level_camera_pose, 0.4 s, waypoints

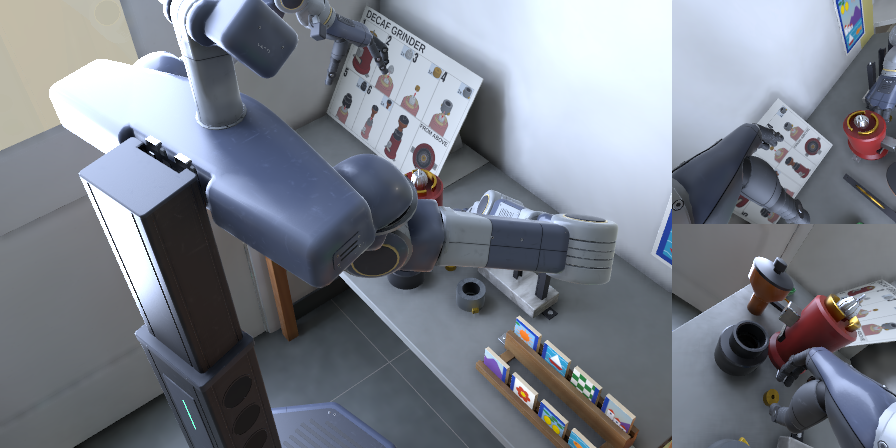R 147 1178 1028, 0 100 0, -52 0 85, 32, tips 15 23 124, 24 70 125, 6 70 125, -10 40 66, -21 39 59. L -29 887 1280, 0 100 0, -97 0 -26, 96, tips 15 12 123, 21 -106 124, 4 -106 125, -13 -107 122, -28 -104 102. Base. Camera 1981, -6 72 69, 100 8 0
R537794507500600500448500585032t500500500i500500500m500500500r500500500l500500500 L493722570500600500403500474096t500500500i500500500m500500500r500500500l500500500 B500500500

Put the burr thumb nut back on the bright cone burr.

R537801507500600500447500585024t500504500i500496500m500495500 B500501500
